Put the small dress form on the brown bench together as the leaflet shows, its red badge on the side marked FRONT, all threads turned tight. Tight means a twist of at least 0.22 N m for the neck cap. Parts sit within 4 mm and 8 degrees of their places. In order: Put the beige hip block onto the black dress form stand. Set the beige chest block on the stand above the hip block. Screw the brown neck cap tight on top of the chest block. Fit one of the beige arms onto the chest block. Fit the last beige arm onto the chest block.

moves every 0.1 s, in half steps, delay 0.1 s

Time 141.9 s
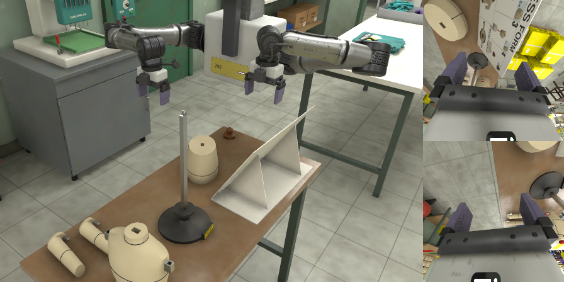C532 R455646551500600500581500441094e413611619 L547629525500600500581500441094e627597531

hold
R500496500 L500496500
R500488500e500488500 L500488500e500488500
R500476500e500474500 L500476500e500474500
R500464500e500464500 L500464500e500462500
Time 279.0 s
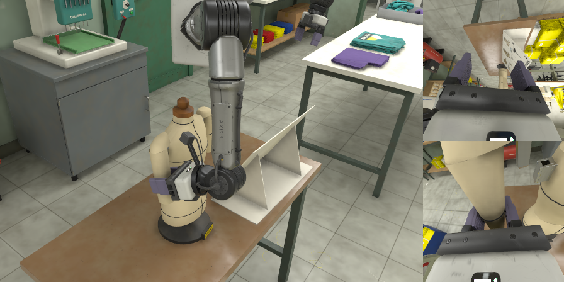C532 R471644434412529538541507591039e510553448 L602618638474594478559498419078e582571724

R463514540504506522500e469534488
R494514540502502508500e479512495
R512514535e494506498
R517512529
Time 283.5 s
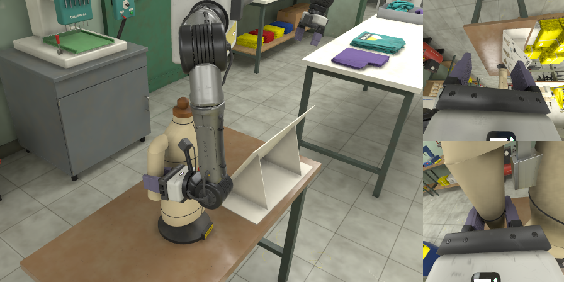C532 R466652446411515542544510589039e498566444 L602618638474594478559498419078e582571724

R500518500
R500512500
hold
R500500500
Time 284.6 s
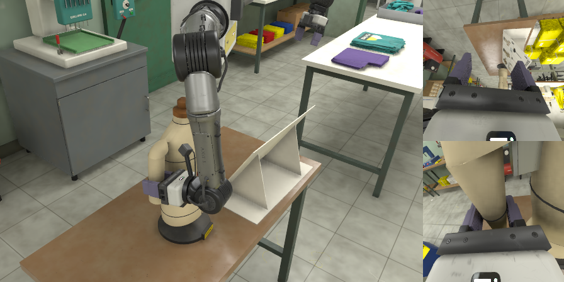C532 R466655446410515542544511589054e496569444 L602618638474594478559498419078e582571724

hold
R511498495
R532494485
R546490476e512498501
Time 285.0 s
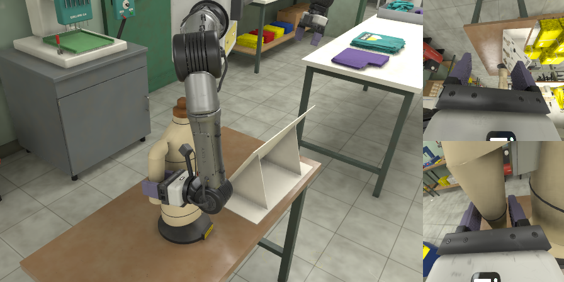C532 R468654446410515542544511589054e497569444 L602618638474594478559498419078e582571724

R551484472e512498501
R545474466e513490502
R536458459
R523450460
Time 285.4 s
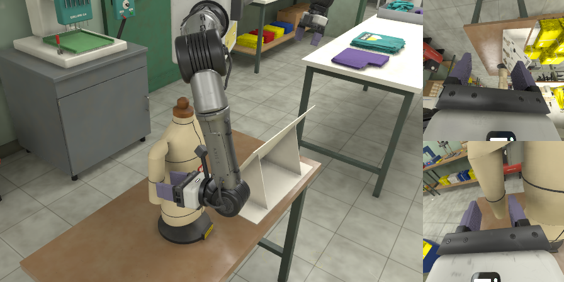C532 R478650439410515542544511589054e500566444 L602618638474594478559498419078e582571724

R509452465
R501466477
R500484490500500500500
hold
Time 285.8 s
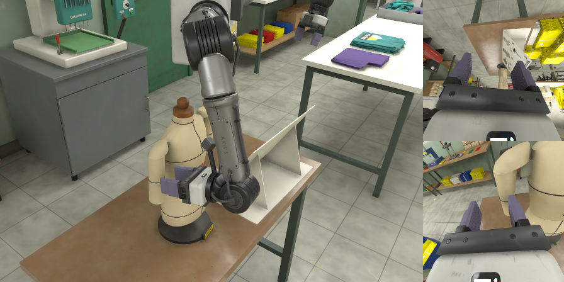C532 R480641432411515542544511589054e502561445 L602618638474594478559498419078e582571724

hold
hold
hold
hold
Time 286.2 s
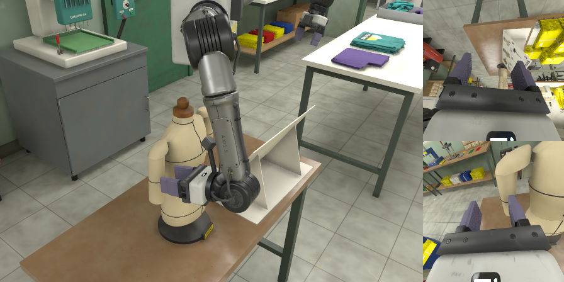C532 R480641432411515542544511589054e502561445 L602618638474594478559498419078e582571724

hold
hold
hold
hold
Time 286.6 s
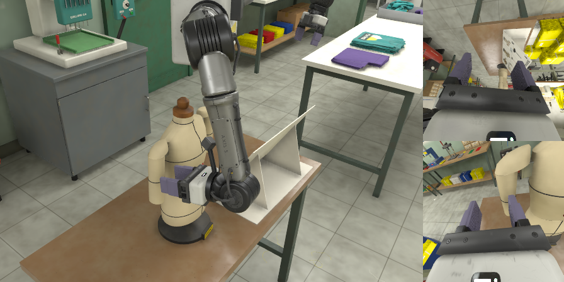C532 R480641432411515542544511589054e502561445 L602618638474594478559498419078e582571724

done
